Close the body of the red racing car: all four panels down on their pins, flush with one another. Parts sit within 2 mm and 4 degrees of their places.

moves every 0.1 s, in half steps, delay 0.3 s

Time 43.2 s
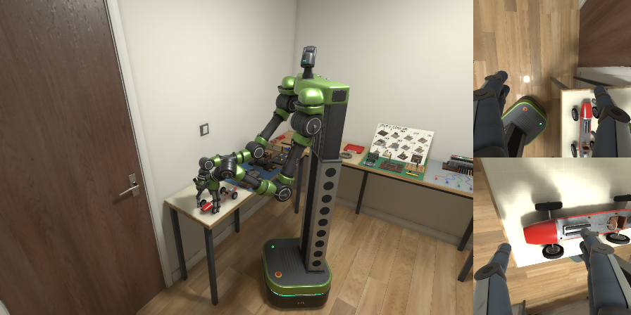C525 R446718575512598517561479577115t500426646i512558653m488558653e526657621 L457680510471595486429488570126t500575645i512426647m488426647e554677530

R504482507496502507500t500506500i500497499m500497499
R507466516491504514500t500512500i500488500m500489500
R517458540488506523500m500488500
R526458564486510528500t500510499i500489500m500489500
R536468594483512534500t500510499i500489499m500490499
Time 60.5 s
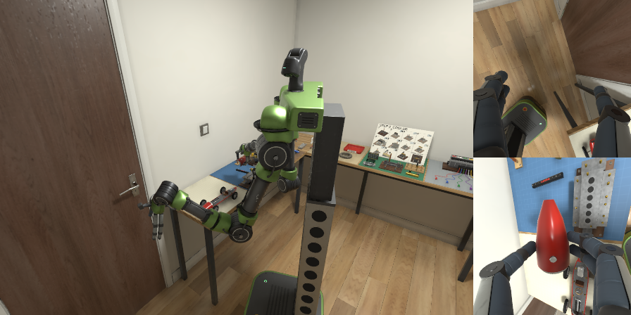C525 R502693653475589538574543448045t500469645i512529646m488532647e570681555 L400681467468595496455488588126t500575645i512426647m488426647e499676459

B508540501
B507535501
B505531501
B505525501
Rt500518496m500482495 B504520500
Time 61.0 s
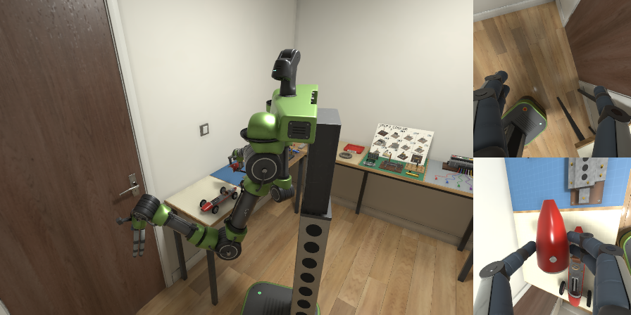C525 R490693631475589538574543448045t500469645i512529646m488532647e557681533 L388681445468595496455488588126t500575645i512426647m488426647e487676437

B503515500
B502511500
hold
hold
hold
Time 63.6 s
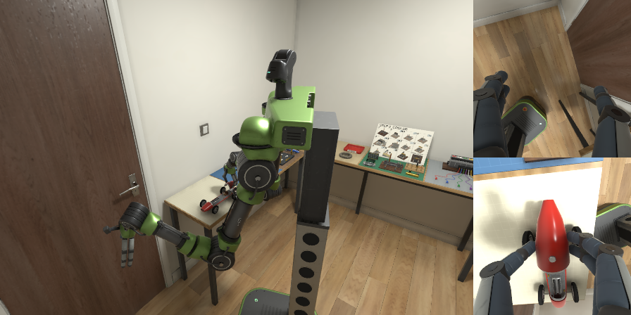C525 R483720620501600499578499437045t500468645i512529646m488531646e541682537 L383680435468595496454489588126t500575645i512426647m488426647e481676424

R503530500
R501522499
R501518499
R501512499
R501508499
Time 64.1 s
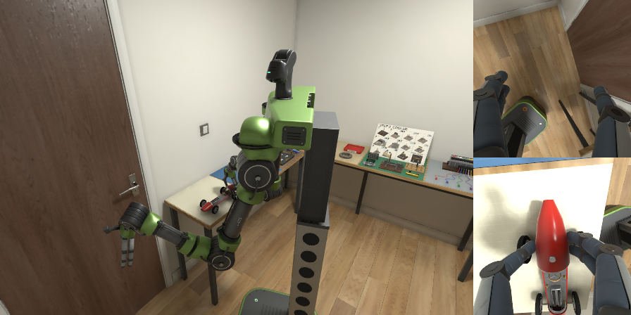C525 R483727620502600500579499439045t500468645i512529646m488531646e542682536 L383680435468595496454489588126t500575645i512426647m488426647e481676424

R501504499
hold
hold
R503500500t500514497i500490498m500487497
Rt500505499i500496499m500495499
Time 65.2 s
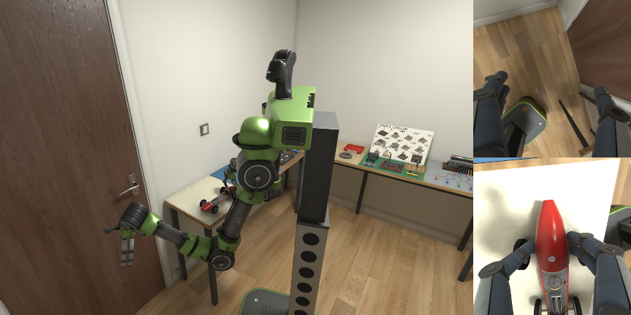C525 R483731620502600500579499439048t500466645i512530646m488532647e542682536 L383680435468595496454489588126t500575645i512426647m488426647e481676424

R501472499m500502500
R501450499501498501500t500501500i500502500m500501500
R504432501506498503500t500499500i500503500
R513420504517498509500t500499500
R525420512528498514500
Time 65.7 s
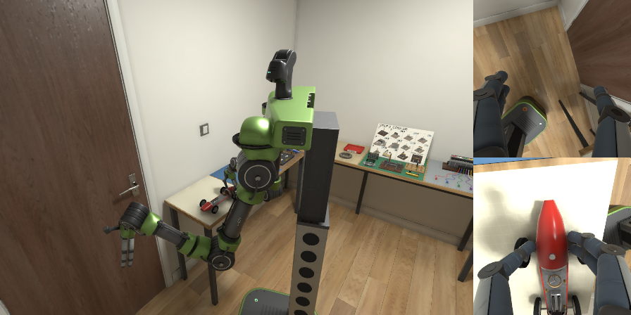C525 R483729620502600500579499439050t500465645i512531646m488534646e542682536 L383680435468595496454489588126t500575645i512426647m488426647e481676424

R546428525535498519500
R567442540541498519500
R587456555545498517500
R598470566547496513500
R608474573542498506500
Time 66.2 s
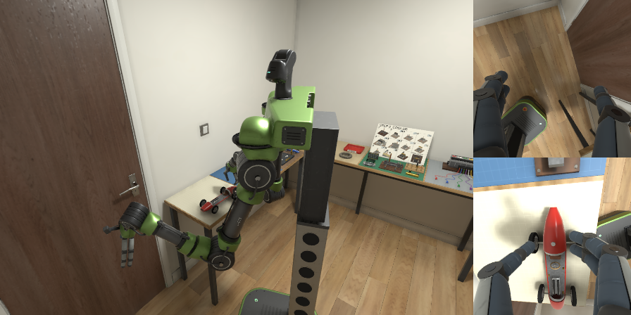C525 R486714622495599513580512441052t500465645i512534646m488535646e545682531 L383680435468595496454489588126t500575645i512426647m488426647e481676424

R612476578535498502500
R615476580526498495500
R615476583517498489500
R615476583509500483500
R614474585503500480500
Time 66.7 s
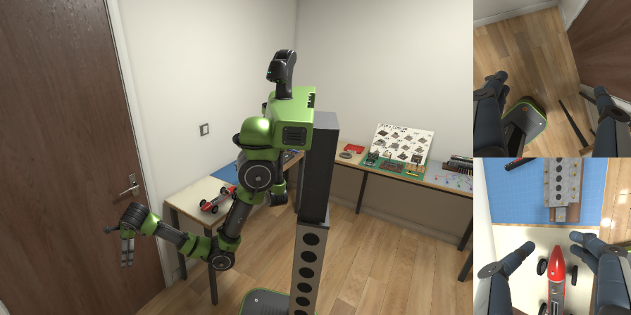C525 R506706636486590542579536450052t500465645i512534646m488535646e547682522 L383680435468595496454488588126t500575645i512426647m488426647e481676424

R614474585496500479500
R612474583493500479500
R612474580493500482500
R609474578494500486500
R600476570497500489500
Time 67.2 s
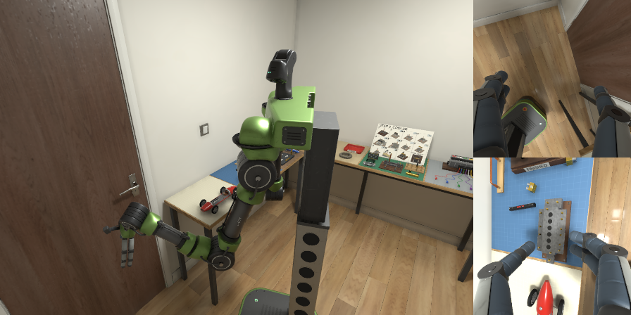C525 R530701654495588548583531453052t500465645i512534646m488535646e545682536 L383680435468595496454489588126t500575645i512426647m488426647e481676424

R588478562
R569484547501498496500
R552486536
R531492520
R515494507501500499500
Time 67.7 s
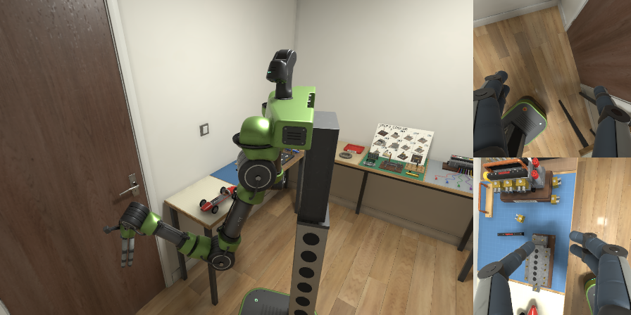C525 R552697670503590544586520453052t500465645i512534646m488535646e550678556 L383680435468595496454489588126t500575645i512426647m488426647e481676424

hold
R501498499
hold
hold
B500499500
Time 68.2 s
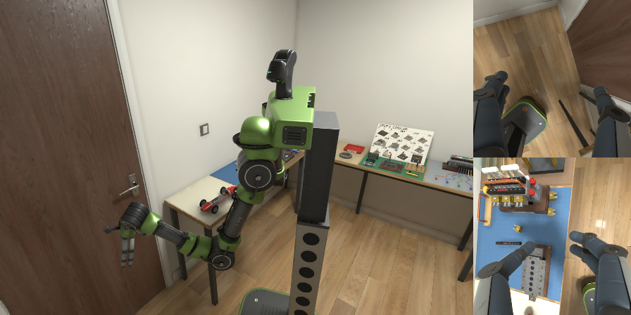C525 R559695675504589545586520454052t500465645i512534646m488535646e553676562 L383680435468595496454489588126t500575645i512426647m488426647e481676424

B499495499
B498489498
R503500500 B497482498
B497476497
B496470496
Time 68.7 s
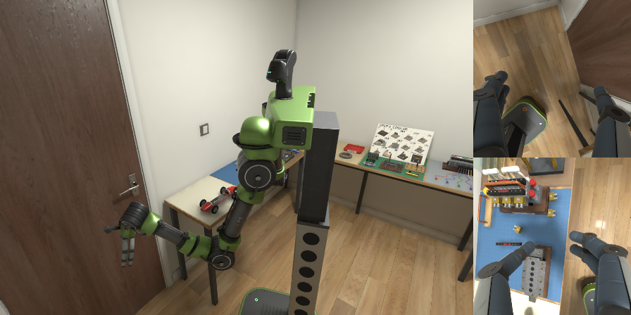C525 R560695676504589546586520453052t500465645i512534646m488535646e554676564 L383681436468595496455488588126t500575645i512426647m488426647e482676426

B494465495
B493460494
B493456493
B492451493
B491447492
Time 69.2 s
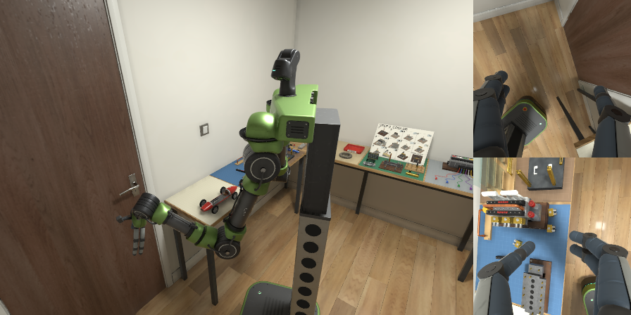C525 R569695689505589545586520452052t500465645i512534646m488535646e560676574 L389681452468595496456489589126t500575645i512426647m488426647e486676437

B491443492
B491440491
B490436491
B489434490
B489432490
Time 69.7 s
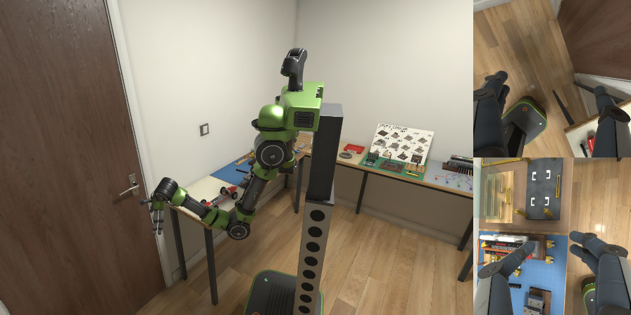C525 R588695713506589545584520450052t500465645i512534646m488535646e575676598 L401680481468595497458488590126t500575645i512426647m488426647e497676463

B489430490
B488429490
B488429489
B488429489
B489429490
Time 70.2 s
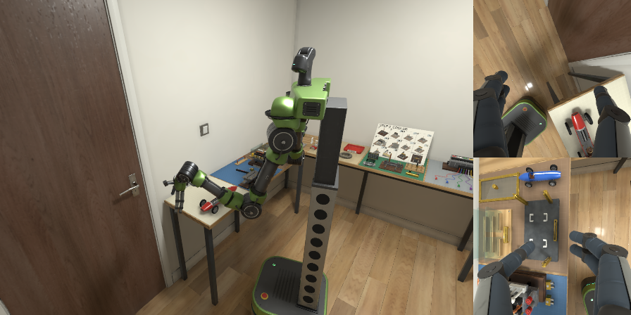C525 R615695747508589545582520446052t500465645i512534646m488535646e600676635 L419680522468595498462489592126t500575645i512426647m488426647e516676503

B489431490
B489433490
B489435490
B490437491
B490440491
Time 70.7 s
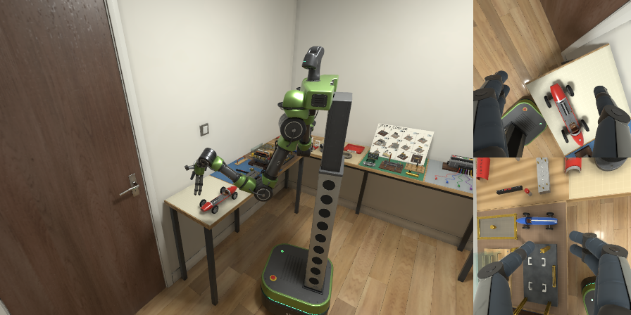C525 R640695774509589544580520444052t500465645i512534646m488535646e618676660 L436680557468595499465489593126t500575645i512426647m488426647e531676531

B491443492
B491447492
B492452493
B493457494
B494462495
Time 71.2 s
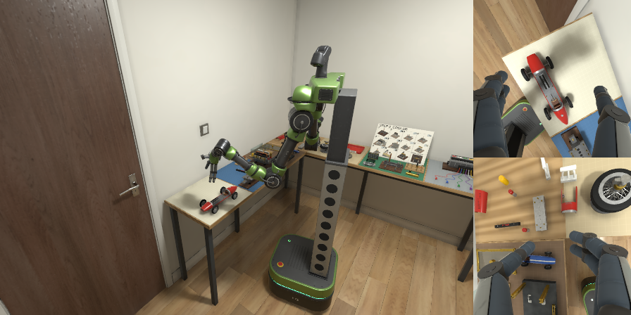C525 R664695800511589544578520441052t500465645i512534646m488535646e639676687 L454680589468595501468489594126t500575645i512426647m488426647e547676561

B495467495
B496472496
B497478497
B498484497
B498490498
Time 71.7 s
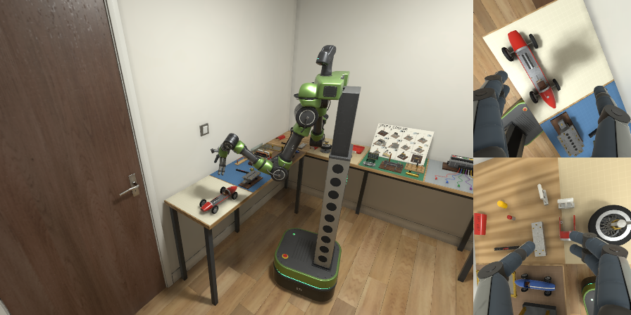C525 R680695816512589544577520439052t500465645i512534646m488535646e654676704 L466680610468595501470489595126t500575645i512426647m488426647e559676581

hold
hold
hold
hold
hold
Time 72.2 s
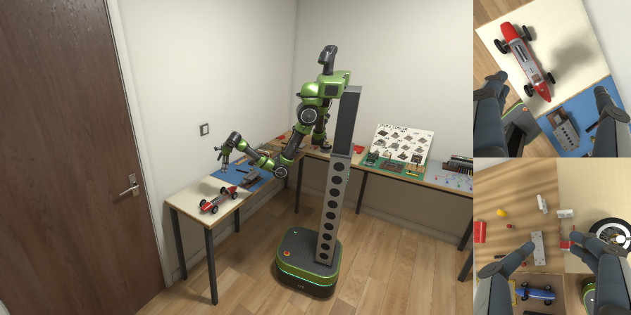C525 R685695821512589544577520439052t500465645i512534646m488535646e659676711 L469680616468595501471489595126t500575645i512426647m488426647e564676588

hold
hold
hold
hold
R501514496496500501500t500495500i500505500m500504500
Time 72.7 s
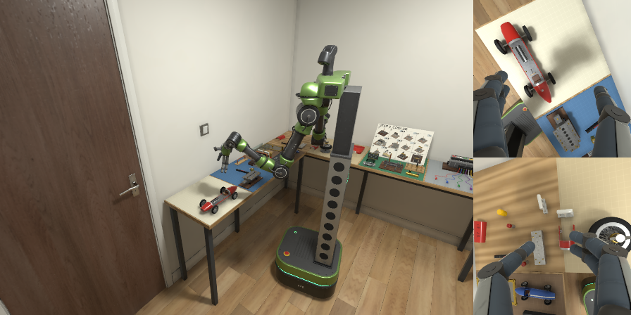C525 R685695821512589544577520439052t500465645i512534646m488535646e659676711 L469680616468595501471489595126t500575645i512426647m488426647e564676588

R501532496489500503500t500487500i500513500m500512500
R503554497480500503500t500485500i500515500m500515500
R503564497476502504500
R503572497470502504500i500506500
R503574497469502505500
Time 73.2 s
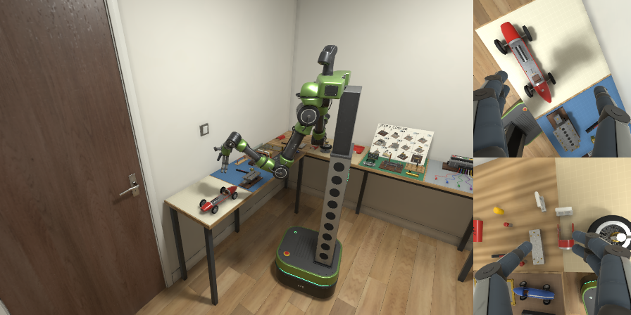C525 R685700820511591539577517438072t500455645i512544647m488543647e659676712 L469680616468595502471489595126t500575645i512426647m488426647e564676588

R503574497469502505500
R503568497472502505500
R504556496477500503500
R503544494483500503500
R501526496
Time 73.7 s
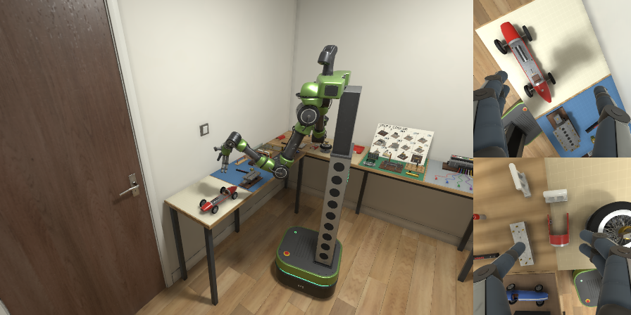C525 R686716820508598518575506434083t500450645i512549647m488550646e661673719 L469680616468595502471489595126t500575645i512426647m488426647e564676588

hold
hold
hold
R501498499
hold
